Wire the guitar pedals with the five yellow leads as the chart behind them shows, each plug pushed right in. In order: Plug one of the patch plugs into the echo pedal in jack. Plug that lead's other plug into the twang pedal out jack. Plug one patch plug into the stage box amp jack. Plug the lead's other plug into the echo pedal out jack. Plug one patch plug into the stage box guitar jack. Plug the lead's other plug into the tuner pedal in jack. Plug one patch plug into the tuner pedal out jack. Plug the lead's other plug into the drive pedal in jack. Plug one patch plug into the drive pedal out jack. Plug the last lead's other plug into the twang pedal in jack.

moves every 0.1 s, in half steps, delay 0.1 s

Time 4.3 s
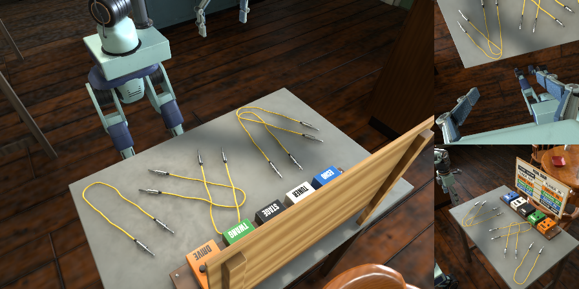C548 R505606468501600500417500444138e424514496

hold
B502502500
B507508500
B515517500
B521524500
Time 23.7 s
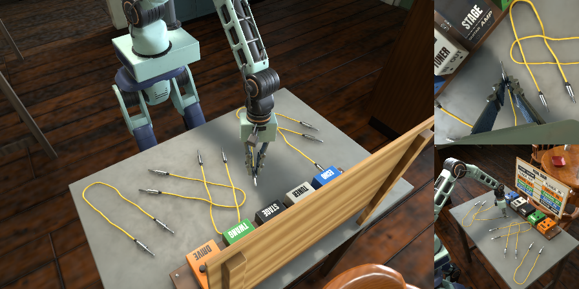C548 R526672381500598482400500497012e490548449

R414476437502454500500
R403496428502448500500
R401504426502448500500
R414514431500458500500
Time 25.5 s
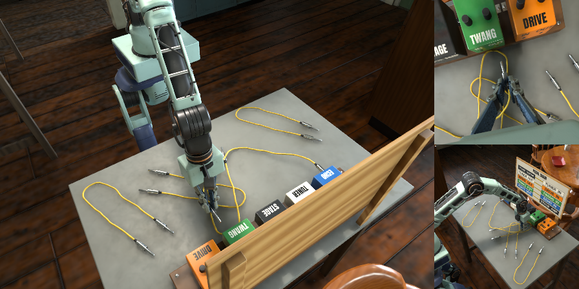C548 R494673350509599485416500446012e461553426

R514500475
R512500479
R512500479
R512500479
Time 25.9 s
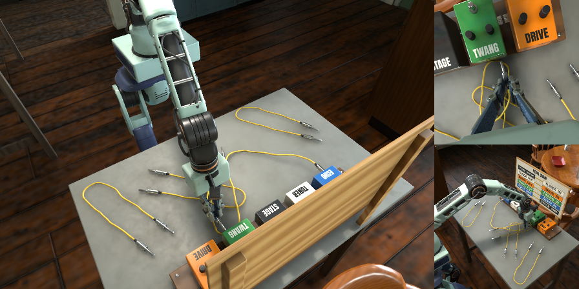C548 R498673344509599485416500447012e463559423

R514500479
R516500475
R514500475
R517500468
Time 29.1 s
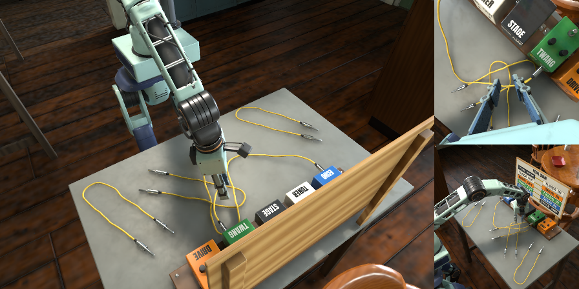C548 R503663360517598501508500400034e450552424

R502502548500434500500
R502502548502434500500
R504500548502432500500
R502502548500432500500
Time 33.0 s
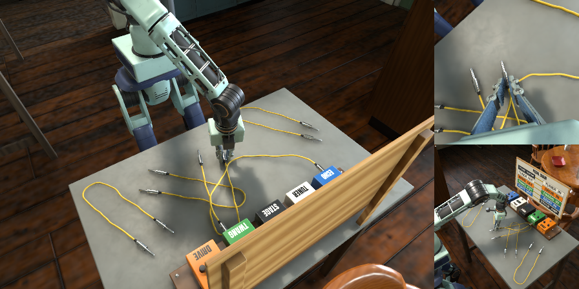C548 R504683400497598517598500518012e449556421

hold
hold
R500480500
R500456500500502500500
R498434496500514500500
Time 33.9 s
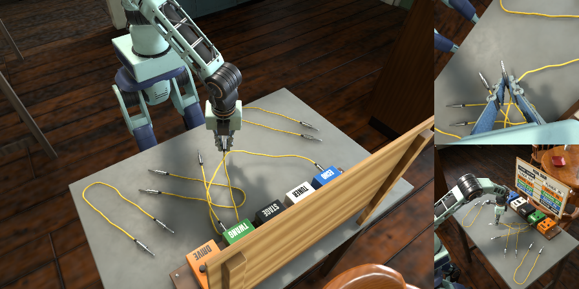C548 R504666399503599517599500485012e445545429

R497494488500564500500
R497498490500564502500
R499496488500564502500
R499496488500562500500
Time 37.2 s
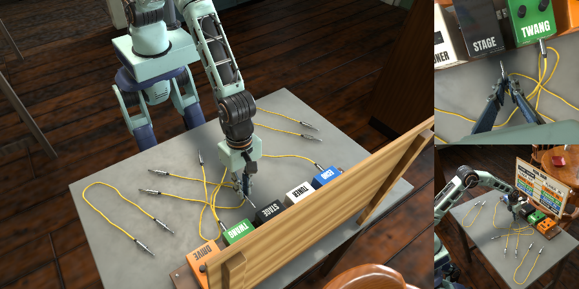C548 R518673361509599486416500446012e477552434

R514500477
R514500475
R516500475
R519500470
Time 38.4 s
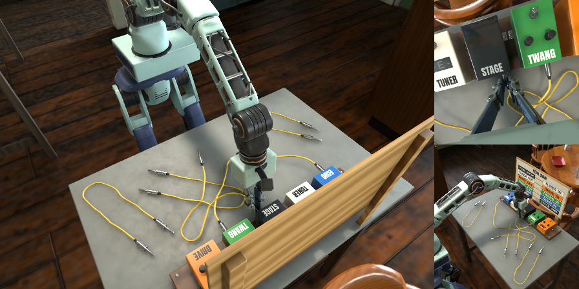C548 R525673351509599487416500446012e480565428

R500500500
hold
hold
R500500498500500500514
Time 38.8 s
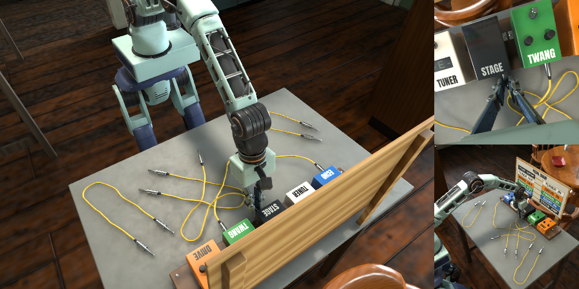C548 R525673351510598485416500446012e480563428

hold
hold
hold
R498488504
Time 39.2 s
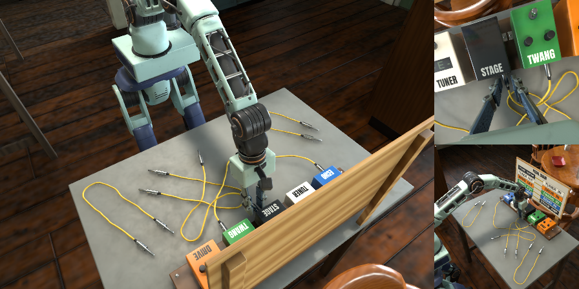C548 R525673351509598485416500446026e480563428

R497468506500496500500
R489454515500482500508
R480454526500460498500
R473466533500444498500
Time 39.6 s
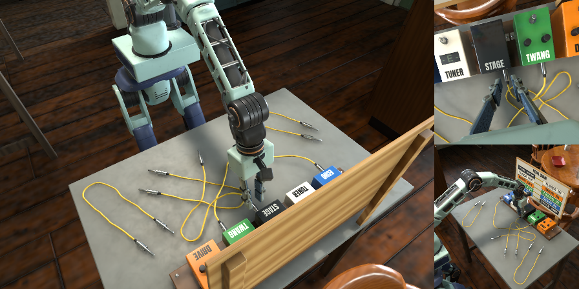C548 R523666353511598486422500438028e478558430

R473484534500436500500
R473496536502432500500
R473502536502430500500
R471502535502430500500
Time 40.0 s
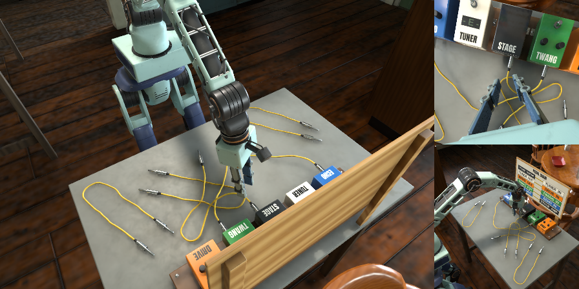C548 R516663362517598494466500406034e464550430

R473500534500432500500
R473500534500432500500
R471502537502432500500
R471502535502430500500
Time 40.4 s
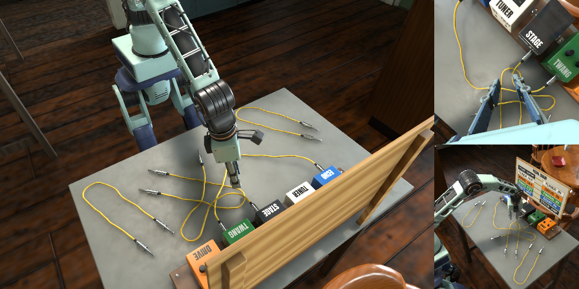C548 R511663368518598501510499401034e457548429

R473502534502432500500
R473502534500432500500
R471502537500430500500
R471500535500430500500
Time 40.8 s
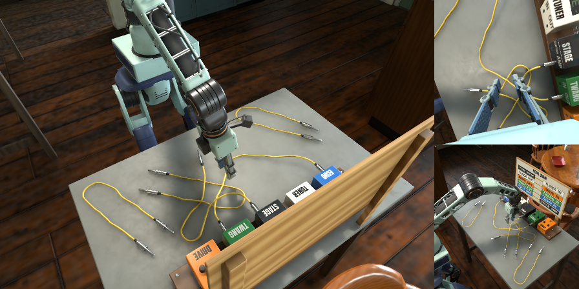C548 R504664377514598511563499423034e448548427

R471502537502432500500
R473502534502434500500
R471502535500432500500
R471500535500432500500
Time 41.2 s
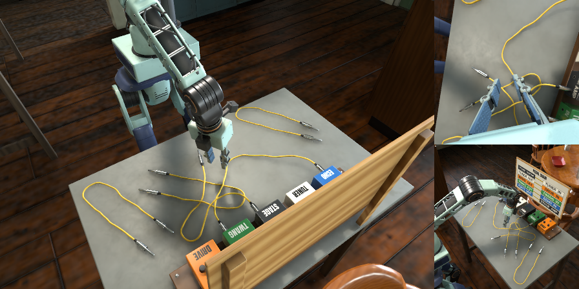C548 R498664383508598516591500458034e444548427

R469502535500430500500
R469508537500432500500
R466516543500438500500
R466526543500452500500
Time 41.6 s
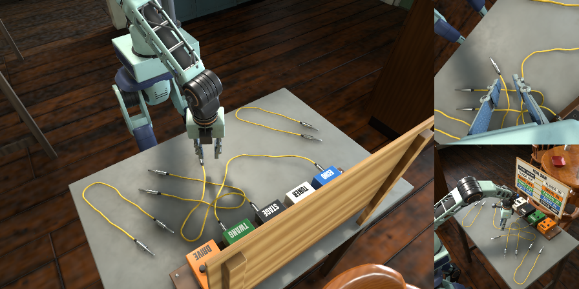C548 R491665391499599517600500508034e440546428

R471530535500474500500
R480524522
R491512511502498502500
hold
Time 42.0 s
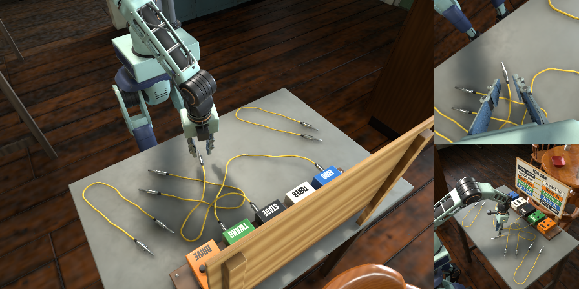C548 R486671398496599517597500525034e438545429

R500500500500500500500
hold
R500500500
hold
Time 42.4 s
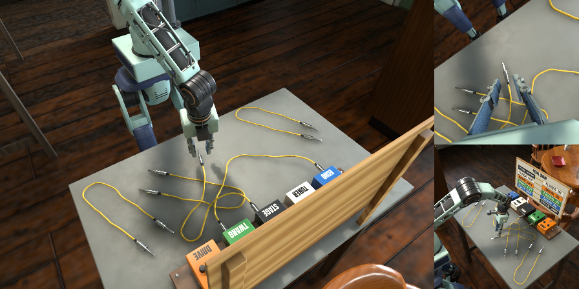C548 R486671398496598517597500525034e438545429

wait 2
R500518500
R498534500
R498542500500502500500
R500538500
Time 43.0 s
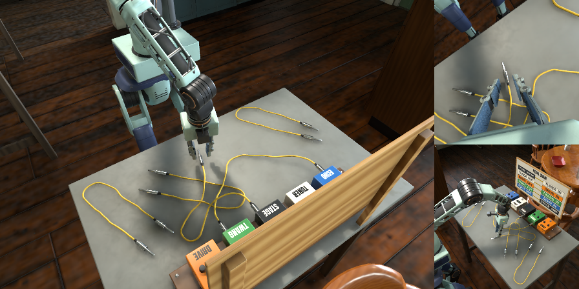C548 R486675398496598517597500525034e438547427

R500534500
R500528500
R500516500
hold
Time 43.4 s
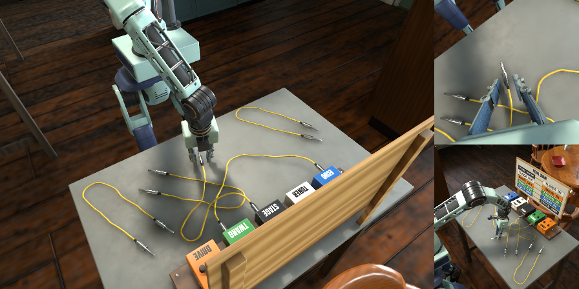C548 R486683398496598517597500525034e440552424

R500502500500500500490
R500502500500500500466
hold
hold
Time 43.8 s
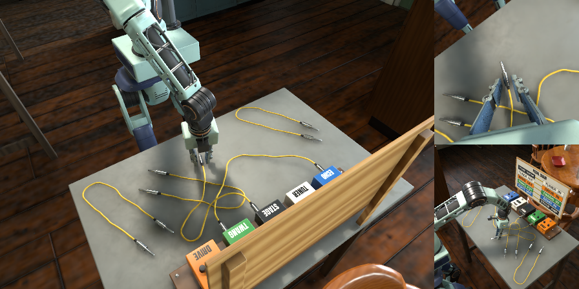C548 R485683398496598517597500525021e440552424

hold
hold
hold
hold
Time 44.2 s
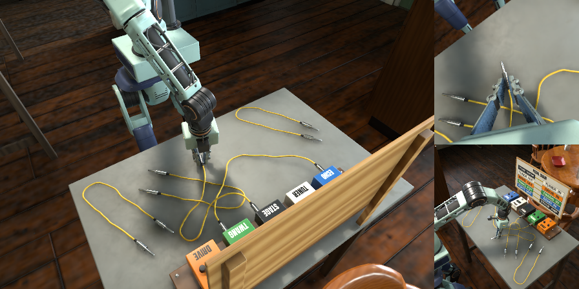C548 R486683398496598517597500525012e440552423

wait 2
R500478500
R500454500500502500500
R510434503500516500500
R523426508500532500500
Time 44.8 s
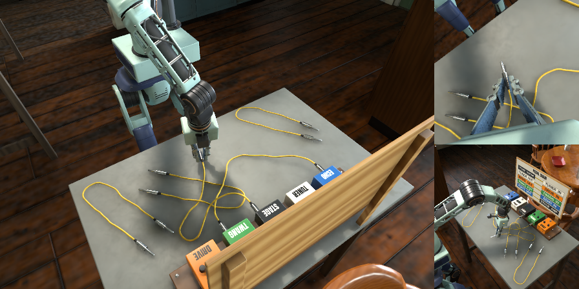C548 R486676398496599517597500523012e439549426

R535442513502548502500
R546468516502560502500
R550488518502564500500
R548494518500564500500
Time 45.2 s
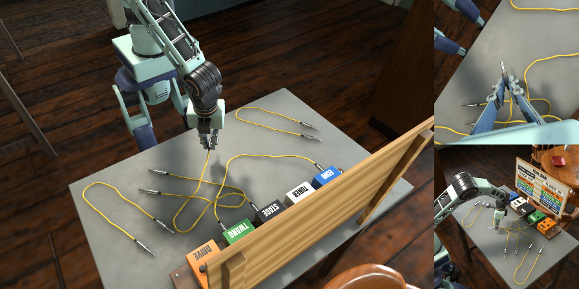C548 R494666401502598517599501484012e441541432

R546496518500566500500
R548496516500566500500
R550496516500566500500
R548496516500566500500
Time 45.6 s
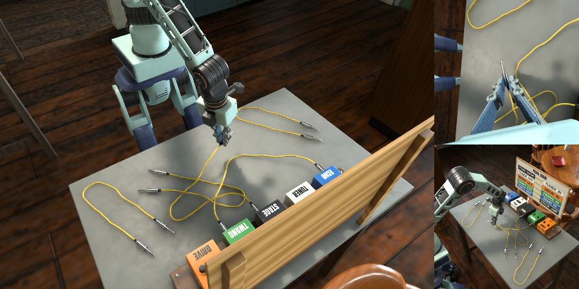C548 R506665405511598513575500434012e449537437

R548498516500564500500
R549498514500566500500
R549498510500566500500
R551498508500566500500
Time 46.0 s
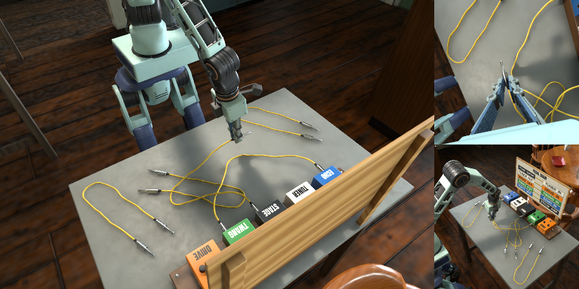C548 R515665408516598508541500409012e455534441

R552500503500566502500
R554504497498566502500
R555506487498566500500
R558508479500566500500
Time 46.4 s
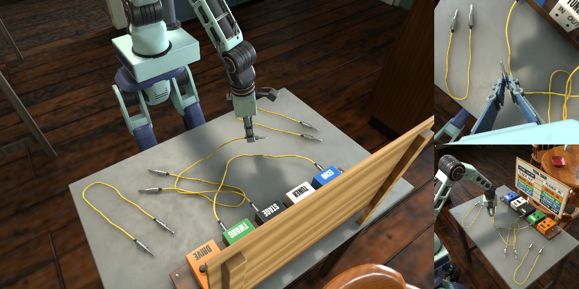C548 R527665408517599499492500400012e466533447

R560510475500566500500
R562510473498566500500
R562510473498566500500
R562512473498564500500
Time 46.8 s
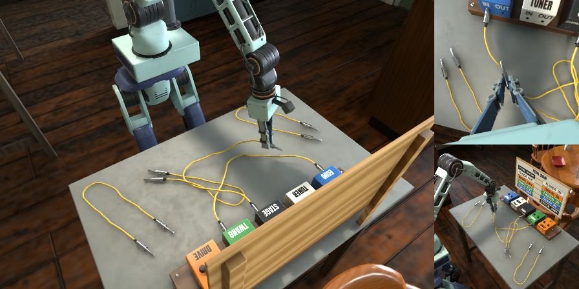C548 R540667403514599491446501416012e480538452

R568518470498560500500
R572522472498550500500
R560524479498528500500
R545522484498512498500
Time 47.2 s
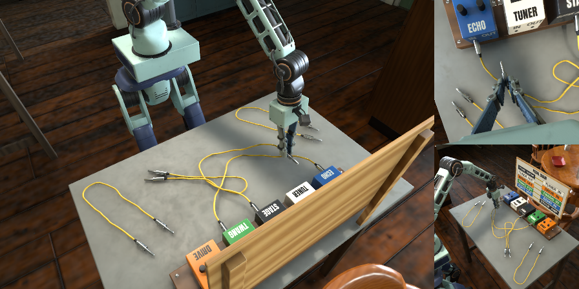C548 R555671397509599486417500444012e496548455

R521512492
hold
hold
R500500500
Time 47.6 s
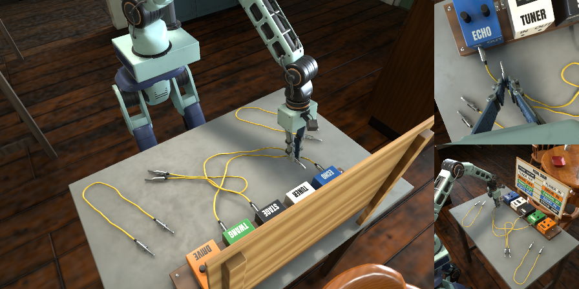C548 R559673395510598485416500446012e500554455

hold
R500500500
hold
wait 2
R509500483
